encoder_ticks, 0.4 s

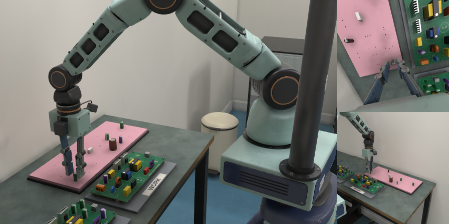R joints -39 45 -17 92 18 45 95, 515 245 38, 0 1 -100, -99 -15 -1, 26. Torso joints 354. Base. Camera -236 931 630, 49 -78 -39, -85 -53 0
1606,2564,1851,3099,2254,2555,3130,26,354,0,0,2048

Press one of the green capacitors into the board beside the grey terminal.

1610,2579,1856,3097,2259,2541,3127,26,355,0,0,2048
